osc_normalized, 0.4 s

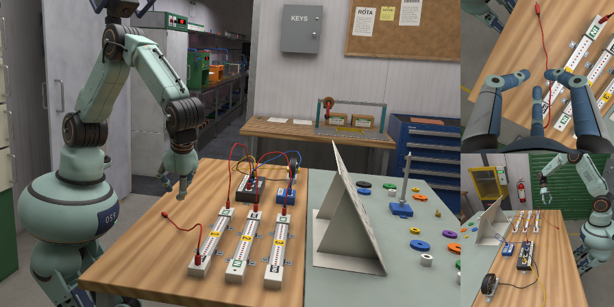R 385 -211 171, -19 37 -91, 98 10 -17, 28, tips 0 -22 147, 19 11 146, -19 11 147. Base. Camera 754 -1245 561, -21 95 -25, 97 23 5

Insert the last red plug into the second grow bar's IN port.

[-0.184, 0.411, -0.044, -0.087, 0.512, -0.437, 0.61, 0.000, 0.000, 0.000, 0.000, 0.000, 0.000, 0.000, 0.000, 0.000, 0.000, 0.000, 0.000]
